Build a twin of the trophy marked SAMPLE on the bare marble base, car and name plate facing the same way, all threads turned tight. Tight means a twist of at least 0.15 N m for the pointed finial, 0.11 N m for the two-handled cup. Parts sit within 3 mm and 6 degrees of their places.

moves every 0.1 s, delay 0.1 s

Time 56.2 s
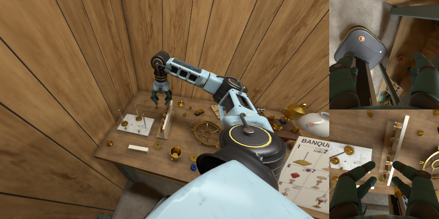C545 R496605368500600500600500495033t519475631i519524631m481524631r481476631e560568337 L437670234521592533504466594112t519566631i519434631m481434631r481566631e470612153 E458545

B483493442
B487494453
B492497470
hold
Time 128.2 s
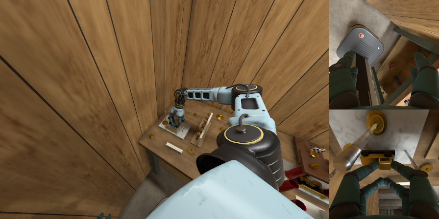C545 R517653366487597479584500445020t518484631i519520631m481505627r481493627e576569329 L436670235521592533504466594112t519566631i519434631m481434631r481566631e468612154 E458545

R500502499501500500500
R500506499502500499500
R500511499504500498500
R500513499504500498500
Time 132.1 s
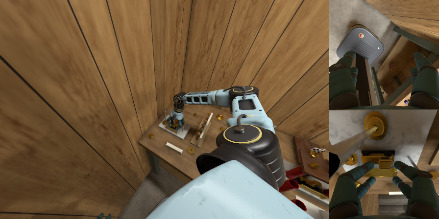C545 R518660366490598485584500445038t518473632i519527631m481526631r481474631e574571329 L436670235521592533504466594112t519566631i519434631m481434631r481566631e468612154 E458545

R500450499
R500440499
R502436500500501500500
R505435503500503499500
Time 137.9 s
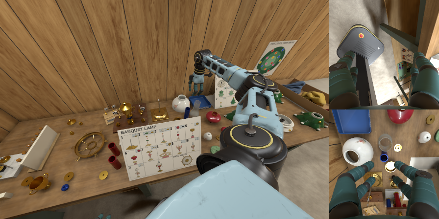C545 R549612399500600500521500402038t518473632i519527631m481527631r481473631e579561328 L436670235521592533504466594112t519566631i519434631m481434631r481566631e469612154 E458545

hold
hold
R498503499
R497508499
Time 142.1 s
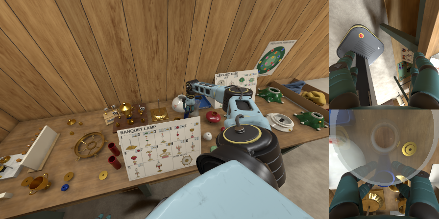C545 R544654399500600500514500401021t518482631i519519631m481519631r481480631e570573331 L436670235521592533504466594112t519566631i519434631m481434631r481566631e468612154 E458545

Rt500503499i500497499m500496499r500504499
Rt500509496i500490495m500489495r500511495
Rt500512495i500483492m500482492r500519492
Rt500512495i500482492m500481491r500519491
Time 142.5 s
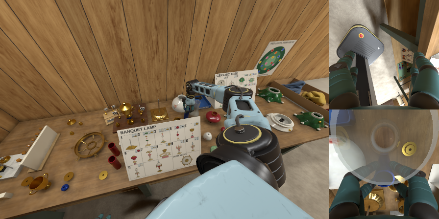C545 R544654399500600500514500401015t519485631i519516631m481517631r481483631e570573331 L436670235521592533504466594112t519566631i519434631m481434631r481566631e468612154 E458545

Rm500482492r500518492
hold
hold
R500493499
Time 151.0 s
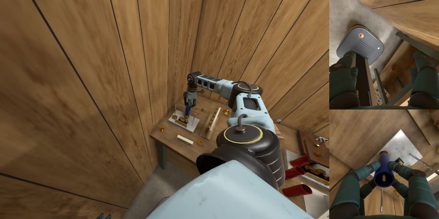C545 R544642398500600500520500402013t518486630i519515630m481515630r481485630e574569330 L436670235521592533504466594112t519566631i519434631m481434631r481566631e468612154 E458545

hold
R500499499
hold
hold
R500500499
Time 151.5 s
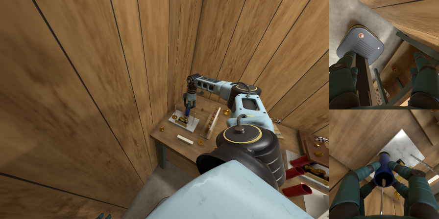C545 R544644398500600500520500402013t518486630i519515630m481515630r481485630e574570330 L436670235521592533504466594112t519566631i519434631m481434631r481566631e468612154 E458545

R500501499
R500503499
R499504498
R499505498i501484493m501482492r501518492
R499505498
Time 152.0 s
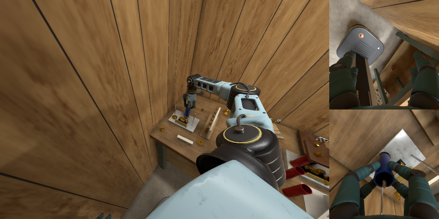C545 R544645398500600500520500402013t518486630i519515630m481515630r481485630e573570330 L436670235521592533504466594112t519566631i519434631m481434631r481566631e468612154 E458545

R500504499
R500504499
R500503499
hold
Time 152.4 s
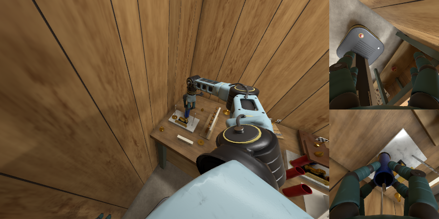C545 R544647398500600500520500402013t518486630i519515630m481515630r481485630e573571330 L436670235521592533504466594112t519566631i519434631m481434631r481566631e468612154 E458545

hold
R500499499
R499499499
hold
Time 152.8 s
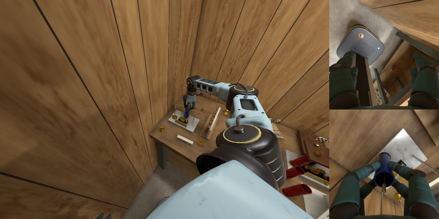C545 R544647398500600500520500402013t518486630i519515630m481515630r481485630e573571330 L436670235521592533504466594112t519566631i519434631m481434631r481566631e468612154 E458545

hold
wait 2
Rt500507497i501488495m501486494r501514494
Rt500502499i500496498m500495498r500505498
Rt500499500i500501500m500501500r500499500
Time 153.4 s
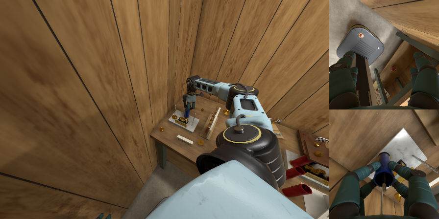C545 R544647398500600500520500402013t519486630i519515630m481515630r481484630e573571330 L436670235521592533504466594112t519566631i519434631m481434631r481566631e468612154 E458545

Rt500497500i500503500m500503500r500497500
Rt500495500i500505500m500505500r500495500
Rt500490500i500510500m500509500r500491500
Rt500490500m500509500r500492500
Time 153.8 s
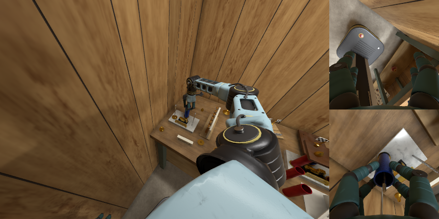C545 R544647398500600500520500402020t519482630i519518630m481519631r481481631e573571330 L436670235521592533504466594112t519566631i519434631m481434631r481566631e468612154 E458545

Rt500494501i500505501m500505501
R499498499t500499501m500502500r500498500
R499492499
R500484499
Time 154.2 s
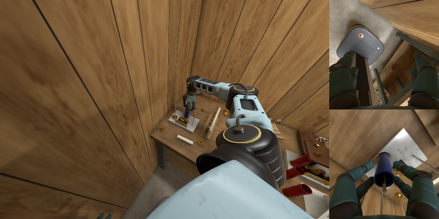C545 R544647398500600500520500402036t519473631i519526631m481526631r481474631e573571330 L436670235521592533504466594112t519566631i519434631m481434631r481566631e468612154 E458545

R500468499
R500453498500501500500
R498441497500508500500
R495434495500517500500
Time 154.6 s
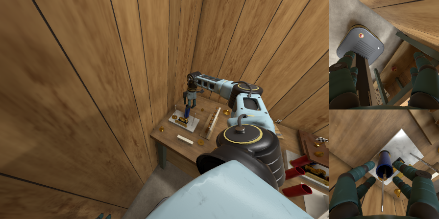C545 R544639398500600501520501402035t519474631i519526631m481526631r481474631e575568329 L436670235521592533504466594112t519566631i519434631m481434631r481566631e468612154 E458545

R492431493499526500500
R490429493499531500500
R489429492499533500500
R489430492499533500500
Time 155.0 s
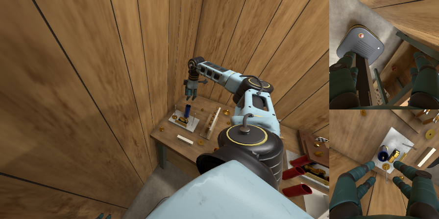C545 R542617397500600501496501400035t519474631i519526631m481526631r481474631e577563329 L436670235521592533504466594112t519566631i519434631m481434631r481566631e468612154 E458545

R490433492499532500500
R491439493499530500500
R493452494500524500500
R495466495500517500500
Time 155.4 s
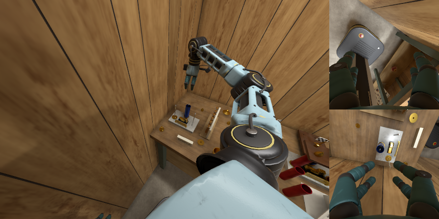C545 R538594395500600501460501409035t519474631i519526631m481526631r481474631e575560331 L436670235520592533504466594112t519566631i519434631m481434631r481566631e468612154 E458545

R497481496
R499491498499504500500
hold
hold
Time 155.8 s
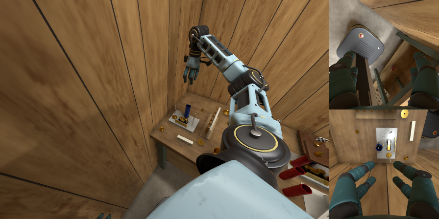C545 R537586394500600501446500416035t519474631i519526631m481526631r481474631e573559332 L436670235521592533504466594112t519566631i519434631m481434631r481566631e468612154 E458545

R499499498
hold
B499499499
R500499498 B496496496
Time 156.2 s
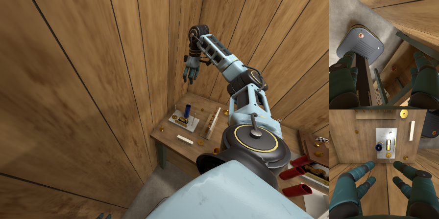C545 R537586394500600500446500416035t519474631i519526631m481526631r481474631e572559332 L436670235521592533504466594112t519566631i519434631m481434631r481566631e468612154 E458545

B490492492
B485488488
B480484483
B475479479
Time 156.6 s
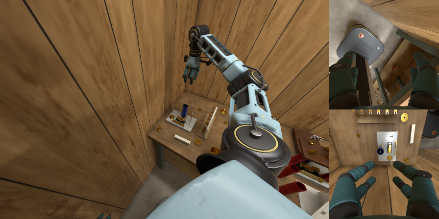C545 R538586394500600500446500416035t519474631i519526631m481526631r481474631e574559332 L437670235521592533504466594112t519566631i519434631m481434631r481566631e470612154 E458545

B469475475
B465472471
B461469467
B457466464
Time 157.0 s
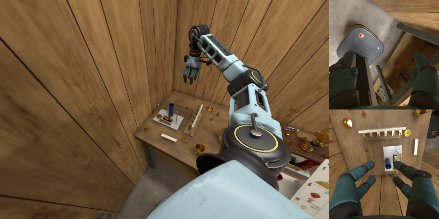C545 R538586394500600500446500416035t519474631i519526631m481526631r481474631e573559332 L437670235521592533504466594112t519566631i519434631m481434631r481566631e469612154 E458545

B453463461
B450461459
B447459456
B444457454
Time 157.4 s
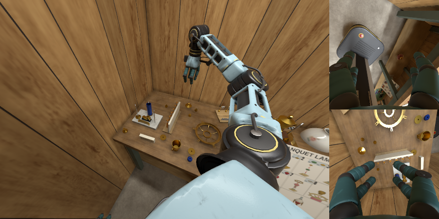C545 R538586394500600500446500416035t519474631i519526631m481526631r481474631e573559332 L436670235521592533504466594112t519566631i519434631m481434631r481566631e469612154 E458545

B442456453
B441455452
B440454451
B439453450
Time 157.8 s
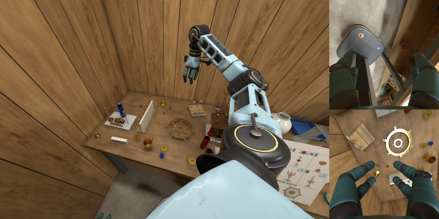C545 R537586394500600500446500416035t519474631i519526631m481526631r481474631e572559332 L436670235521592533504466594112t519566631i519434631m481434631r481566631e468612154 E458545

B439453450
B440454450
B441454451
B443455453
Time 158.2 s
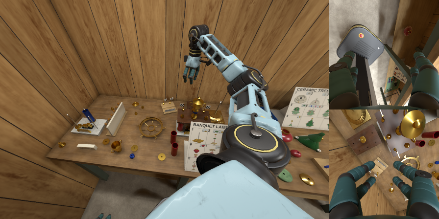C545 R537586394500600500446500416035t519474631i519526631m481526631r481474631e572559332 L436670235520592533504466594112t519566631i519434631m481434631r481566631e468612154 E458545

B445457455
B447459456
B449461458
B453463461
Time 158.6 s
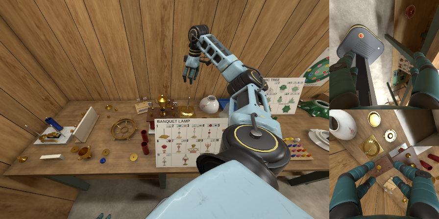C545 R537586394500600500446500416035t519474631i519526631m481526631r481474631e572559332 L436670235520592533504466594112t519566631i519434631m481434631r481566631e468612154 E458545

B457466465
B461469468
B465472471
B470476474
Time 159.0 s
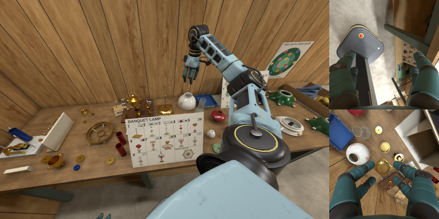C545 R537586394500600500446500416035t519474631i519526631m481526631r481474631e571559332 L436670235520592533504466594112t519566631i519434631m481434631r481566631e467612154 E458545

B475480479
B480484483
B485487487
B490491492
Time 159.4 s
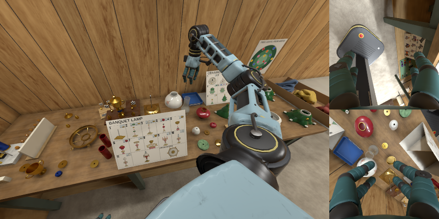C545 R537586394500600500446500416035t519474631i519526631m481526631r481474631e571559332 L435670235520592533504466594112t519566631i519434631m481434631r481566631e467612154 E458545

B495496496
hold
hold
hold
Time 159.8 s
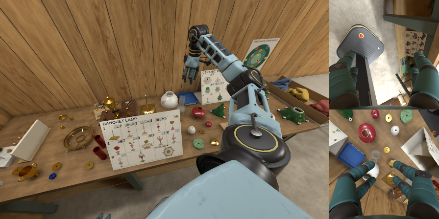C545 R537586394500600500446500416035t519474631i519526631m481526631r481474631e572559332 L436670235520592533504466594112t519566631i519434631m481434631r481566631e467612154 E458545

hold
hold
hold
hold
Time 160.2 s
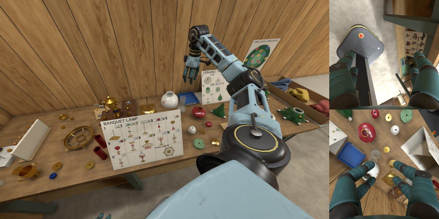C545 R537586394500600500446500416035t519474631i519526631m481526631r481474631e572559332 L436670235520592533504466594112t519566631i519434631m481434631r481566631e468612154 E458545

hold
R499505498500502500500
R499512498500504500500
R497526498500509500500
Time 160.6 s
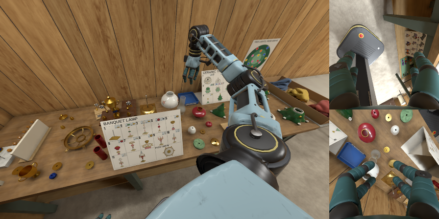C545 R537586394500600500446500416035t519474631i519526631m481526631r481474631e572559332 L436670235521592533504466594112t519566631i519434631m481434631r481566631e468612154 E458545

R495538498500513500500
R494551498500517500500
R493558498501520500500
R493562497501521500500
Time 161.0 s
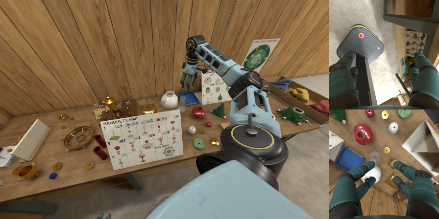C545 R536598394500600500436500424035t519474631i519526631m481526631r481474631e574561331 L436670235521592533504466594112t519566631i519434631m481434631r481566631e468612154 E458545

R493563497500521501500
R493563497500521501500
R493564497500522501500
R492564497501522500500
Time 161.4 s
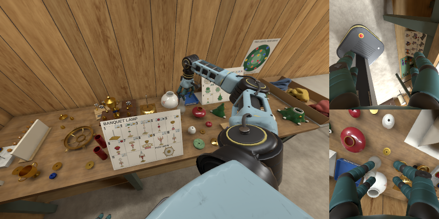C545 R533619394500600499419500441035t519474631i519526631m481526631r481474631e575565330 L436670235521592533504466594112t519566631i519434631m481434631r481566631e468612154 E458545

R492563497501521500500
R493559498501520500500
R494553498501518500500
R495541498501514500500
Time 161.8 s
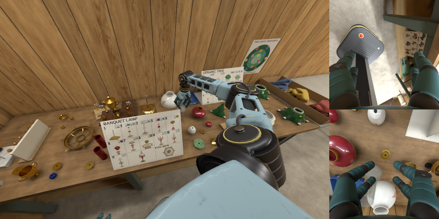C545 R531640393500600499407500463035t519474631i519526631m481526631r481474631e572571331 L436670235521592533504466594112t519566631i519434631m481434631r481566631e468612154 E458545

R496528498501510500500
R498515498
hold
R500501499
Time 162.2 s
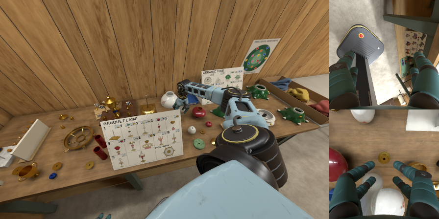C545 R530652393500600500403500476035t519474631i519526631m481526631r481474631e569576331 L436670235521592533504466594112t519566631i519434631m481434631r481566631e468612154 E458545

hold
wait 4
R501498499
hold
hold
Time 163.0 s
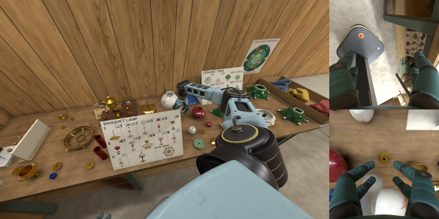C545 R530653393500600500403500476035t519474631i519526631m481526631r481474631e569576331 L436670235521592533504466594112t519566631i519434631m481434631r481566631e468612154 E458545

hold
R500504498t500501500i500499500
R500510498m500499500r500501500
R500519498
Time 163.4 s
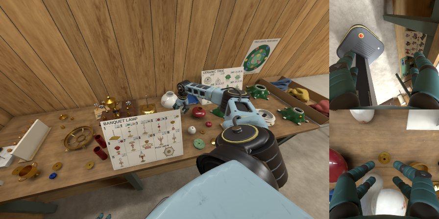C545 R530653393500600500403500476034t519475631i519525631m481526631r481474631e569576331 L436670235521592533504466594112t519566631i519434631m481434631r481566631e468612154 E458545

R500525498
R500529498
R500531498
R500532498
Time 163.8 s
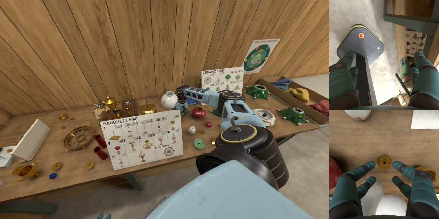C545 R530662393500600500403500476033t519475631i519525631m481525631r481474631e566579331 L436670235520592533504466594112t519566631i519434631m481434631r481566631e468612154 E458545

R500531499
R500526499
R500519499
R500511498
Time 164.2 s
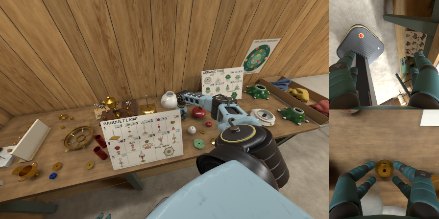C545 R530672393500600499403500476033t519475631i519525631m481525631r481474631e561584331 L436670235520592533504466594112t519566631i519434631m481434631r481566631e468612154 E458545

hold
hold
hold
hold
Rt500512500i500488500m500489500r500511500
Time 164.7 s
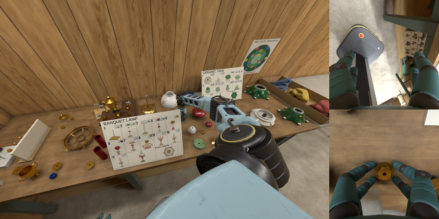C545 R530674393500600500403500476033t519475631i519525631m481525631r481474631e560586331 L436670235521592533504466594112t519566631i519434631m481434631r481566631e468612154 E458545

hold
Rt500511500i500488500m500488500r500512500
Rt500501499i500498499m500499500r500501500
Rt500506497i500490496m500492497r500508497
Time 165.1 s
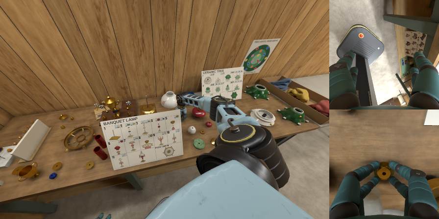C545 R530674393500600500403500476014t519485632i519516632m481517631r481483631e560586331 L436670235521592533504466594112t519566631i519434631m481434631r481566631e468612154 E458545

R500501499500500501500t500508497i500488495m500489496r500511496
Rt500509497i500487495m500487495r500513495
Rt500510497i500486495m500486495r500514495
Rt499511496i500484494m500485494r500515494
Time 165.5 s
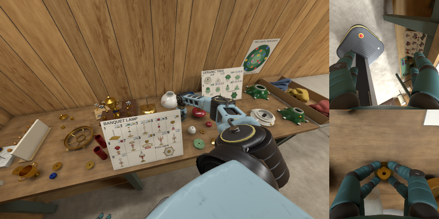C545 R530674393500600500403500476012t519486631i519515631m481516631r481484631e560586331 L436670235521592533504466594112t519566631i519434631m481434631r481566631e468612154 E458545

Ri500483493m500484494r500516494
Rt499511495m500483493r500517493
hold
R500499499
R500494499
R500486499
R500471500
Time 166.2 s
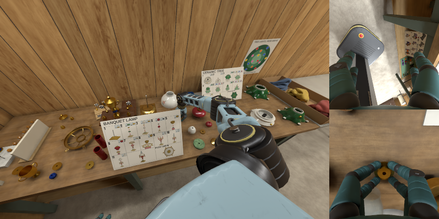C545 R530673393500600500403500476012t519487631i519515631m481516631r481484631e561586331 L436670235521592533504466594112t519566631i519434631m481434631r481566631e468612154 E458545

R500456499
R500444499
R500436498
R500432498500499500500
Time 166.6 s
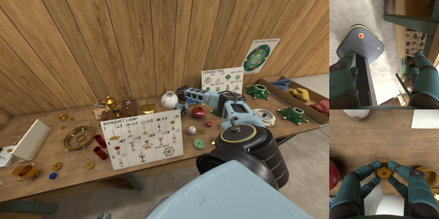C545 R530659393500600501403500476011t519487631i519515631m481516631r481484631e567580331 L436670235521592533504466594112t519566631i519434631m481434631r481566631e468612154 E458545

R500431498499497500500
R500431498499495500500
R500431497499494500500
R500431497499493500500
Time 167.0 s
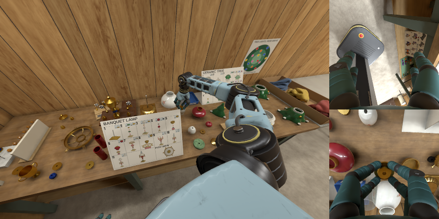C545 R530637393500600501404500473011t520487630i519515631m481516631r481484631e573571330 L436670235521592533504466594112t519566631i519434631m481434631r481566631e468612154 E458545

R500431497499493500500
R500431497499493499500
R500431497500493499500
R500431497500493500500
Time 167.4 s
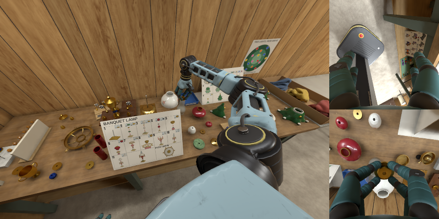C545 R530614392500600500406500465011t520487630i519514631m481516631r481484631e575565330 L436670235521592533504466594112t519566631i519434631m481434631r481566631e468612154 E458545

R500431497500493500500
R499435496499494500500e487488508
R499441497499494500500e485487509
R499454497e488487507
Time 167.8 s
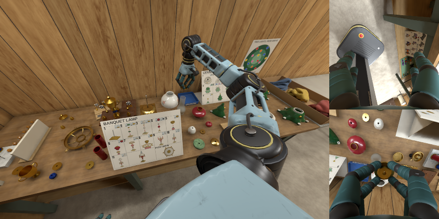C545 R530592392499600500409500459011t520487630i519514631m481516631r481484631e572562332 L436670235520592533504466594112t519566631i519434631m481434631r481566631e468612154 E458545

R500467498500497499500e492489505
R500481498500498499500e496492503
R500491498e498496501
Re500499501
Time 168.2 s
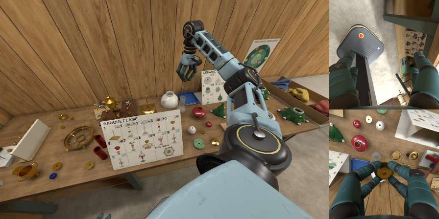C545 R530582391500600500411500455011t520487630i519514631m481516631r481484631e569558334 L436670235521592533504466594112t519566631i519434631m481434631r481566631e468612154 E458545

hold
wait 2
B503502503
B508507507
B513512513
